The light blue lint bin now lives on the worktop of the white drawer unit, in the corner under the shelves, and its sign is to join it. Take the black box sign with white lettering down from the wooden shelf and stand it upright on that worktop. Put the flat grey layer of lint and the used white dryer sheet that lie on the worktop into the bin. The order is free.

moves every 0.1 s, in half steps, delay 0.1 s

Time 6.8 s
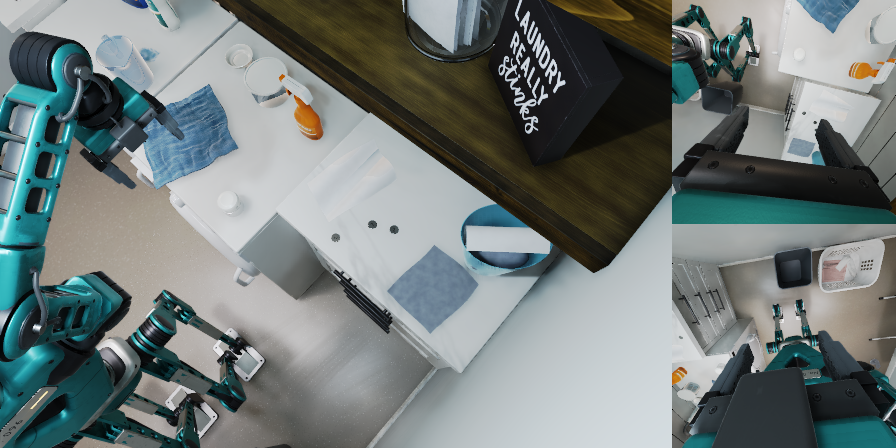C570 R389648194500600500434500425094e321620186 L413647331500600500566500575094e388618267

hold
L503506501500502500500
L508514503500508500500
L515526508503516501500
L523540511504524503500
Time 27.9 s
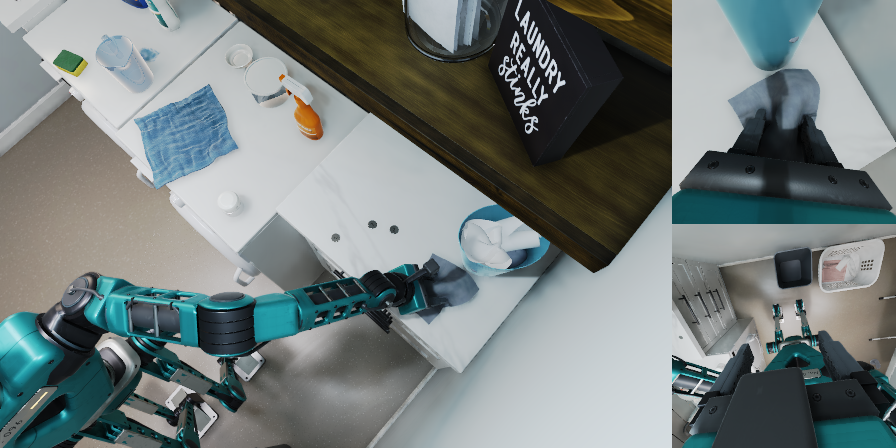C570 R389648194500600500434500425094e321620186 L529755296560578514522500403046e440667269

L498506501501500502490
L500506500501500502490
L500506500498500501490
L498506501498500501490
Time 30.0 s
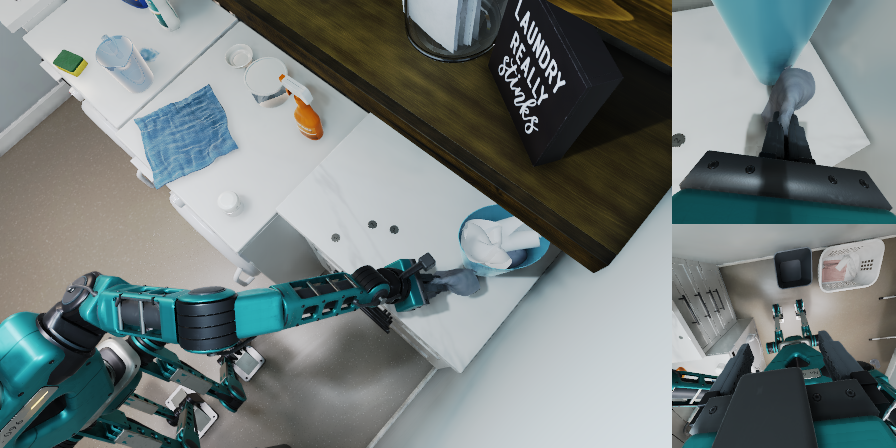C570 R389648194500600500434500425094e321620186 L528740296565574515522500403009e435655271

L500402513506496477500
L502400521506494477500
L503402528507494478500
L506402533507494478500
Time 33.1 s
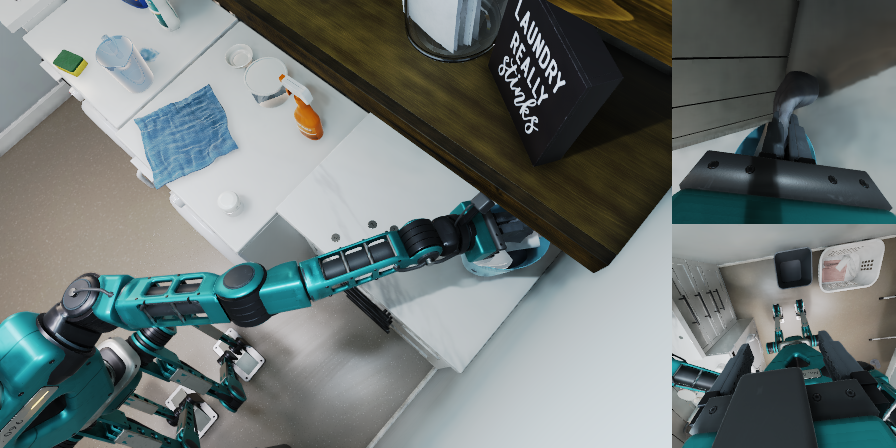C570 R389648194500600500434500425094e321620186 L565698314590538523525500403009e444677282

L482558496493506526500
L481546494494506523500
L478540496496506522500
L479536497495506521500
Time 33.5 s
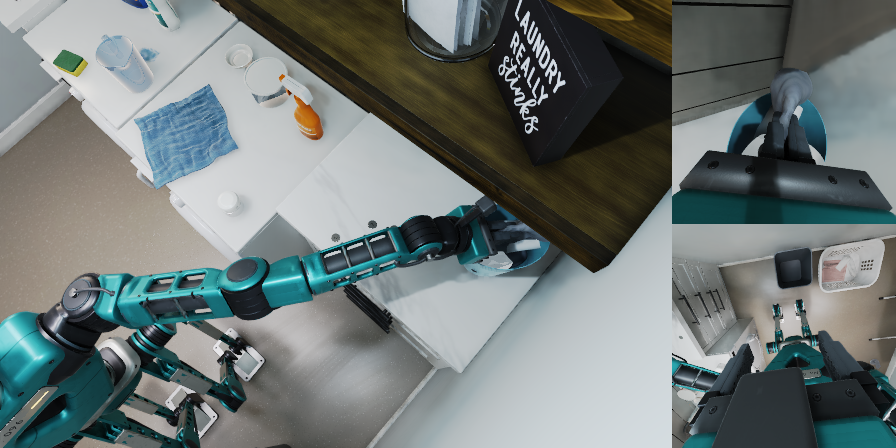C570 R389648194500600500434500425094e321620186 L561710313582555517520500402009e444679285

L479536497497504520500
L478536496497504520500
L478532493497506520500
L482528496497504515500
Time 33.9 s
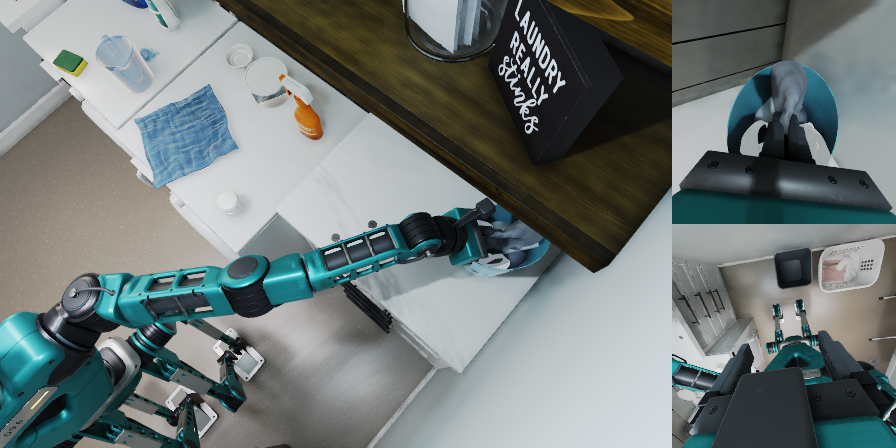C570 R389648194500600500434500425094e321620186 L556718312573567512517500401009e444680286

L487520497497502511500
L492512497499502507500
hold
hold
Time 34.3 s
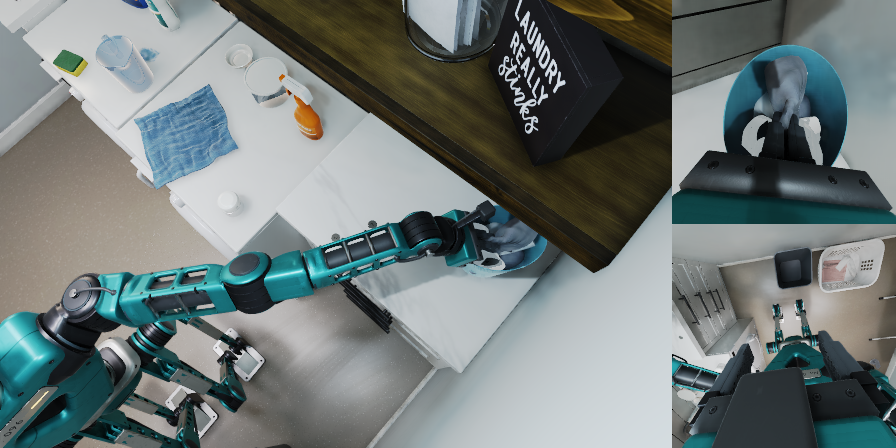C570 R389648194500600500434500425094e321620186 L553722311568573510515500401009e444681288

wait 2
L500498500500500500526
hold
L502496499
hold
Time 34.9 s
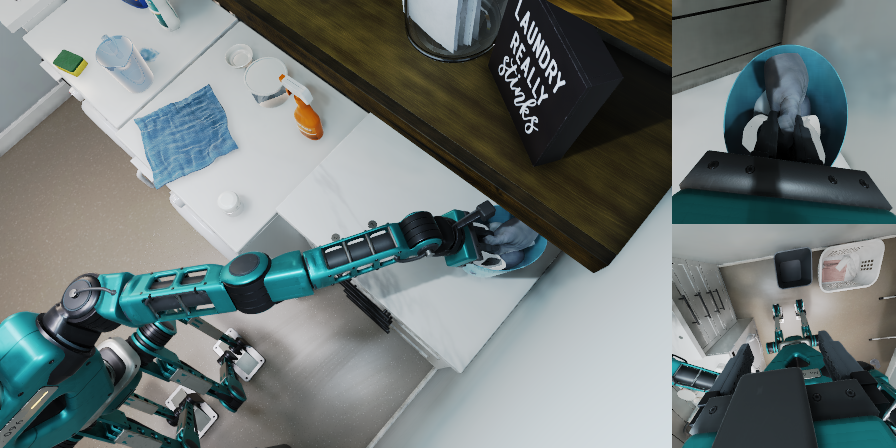C570 R389648194500600500434500425094e321620186 L553722311568573510515500401025e444681288

L499498503
L500496500
L499490498
L496484500
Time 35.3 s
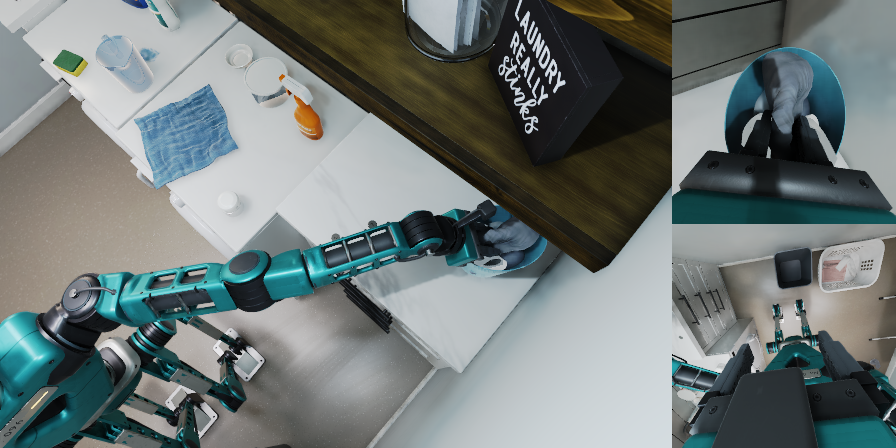C570 R389648194500600500434500425094e321620186 L553721311568573510515500401035e444681289

L492468497
L486452498
L483442497
L480440497500500500504
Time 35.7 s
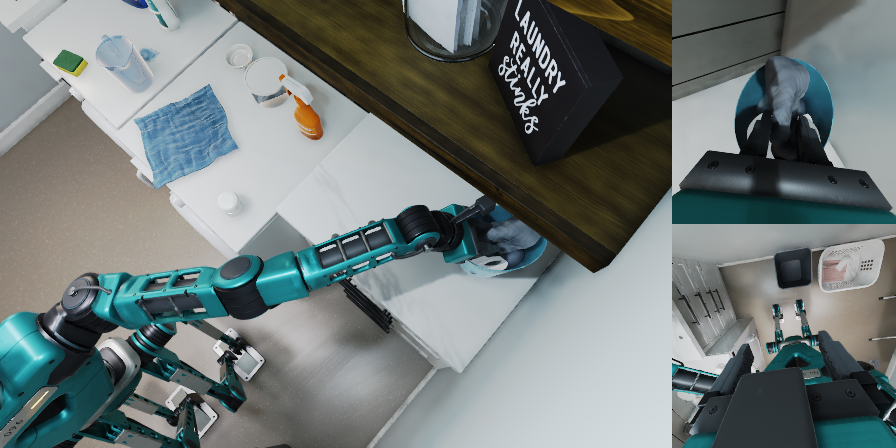C570 R389648194500600500434500425094e321620186 L551713311568573510515500401035e443675285

L479444497500498496500
L476452497502496490505
L469466496503492483500
L464480496504488478500
